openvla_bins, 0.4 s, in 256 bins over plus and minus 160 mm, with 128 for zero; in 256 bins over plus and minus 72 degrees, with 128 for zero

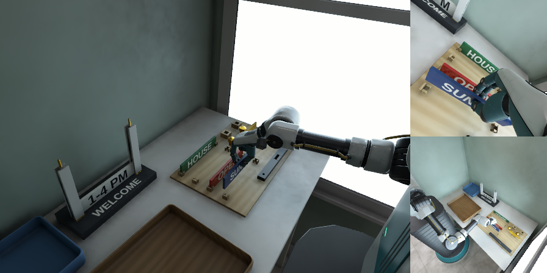R 120 86 943, -4 81 58, -82 -36 44, 1, tips 16 40 123, 25 56 124, 7 56 125, -9 40 61, -20 38 54. Base. Camera 698, 3 -81 -58

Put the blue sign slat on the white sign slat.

72 89 100 128 130 130 0 128 128 128 128 128 128 128 128 128 128 128 128 128 128 128 128 128 128
